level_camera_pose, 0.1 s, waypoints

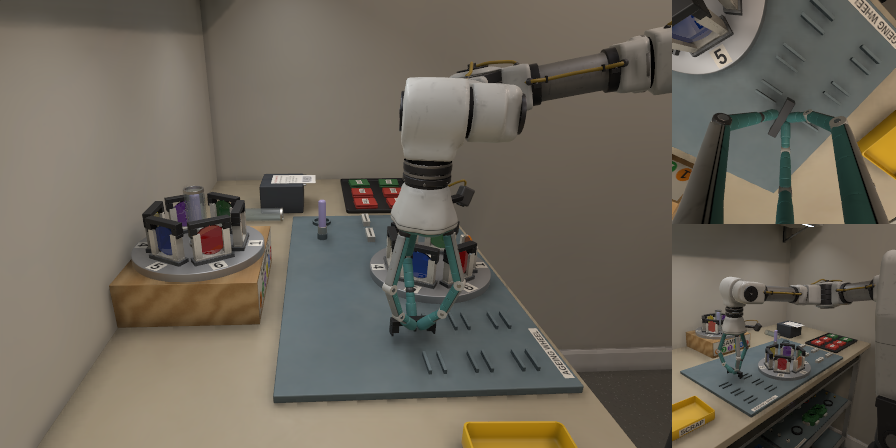R 113 368 555, 0 100 0, 13 0 -99, 10, tips 0 -16 199, 6 6 198, -6 7 197. Base. Camera 414, 0 37 93, 100 0 0
R528592389500600500513500401010t500500500i500500500m500500500 B500500500

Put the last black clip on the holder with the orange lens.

R529575390500600500512500401014t500501500i504500501m494500502
